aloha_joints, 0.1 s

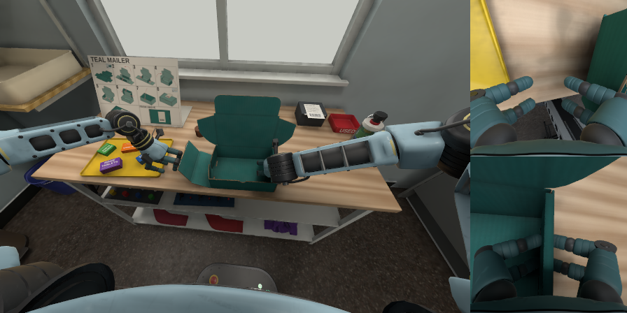R joints 104 28 -126 117 -132 68 8, 498 -108 22, 59 -9 -80, 6 -99 16, 5, tips 19 -14 108, 19 7 107, -19 4 105, -19 -19 108. L joints 107 71 -121 107 -72 63 -61, 442 274 41, 1 -33 -94, 3 -94 33, 39, tips 19 27 112, 19 -28 112, -19 -27 112, -19 27 111. Torso joints 605. Base. Head 6 50. Camera 126 8 521, 63 6 -77, 10 -100 0
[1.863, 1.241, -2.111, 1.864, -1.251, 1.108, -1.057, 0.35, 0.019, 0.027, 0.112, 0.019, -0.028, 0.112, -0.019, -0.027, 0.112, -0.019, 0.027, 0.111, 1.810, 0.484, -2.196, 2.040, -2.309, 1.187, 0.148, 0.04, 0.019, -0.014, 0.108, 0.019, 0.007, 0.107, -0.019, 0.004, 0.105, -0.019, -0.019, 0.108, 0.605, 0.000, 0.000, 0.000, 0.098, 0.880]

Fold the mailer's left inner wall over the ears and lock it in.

[1.803, 1.239, -2.050, 1.862, -1.070, 1.021, -1.142, 0.35, 0.019, 0.028, 0.112, 0.019, -0.028, 0.112, -0.019, -0.027, 0.112, -0.019, 0.028, 0.112, 1.790, 0.451, -2.206, 2.023, -2.345, 1.222, 0.192, 0.00, 0.019, -0.010, 0.106, 0.019, 0.002, 0.105, -0.019, 0.003, 0.105, -0.019, -0.017, 0.107, 0.604, 0.000, 0.000, 0.000, 0.098, 0.880]
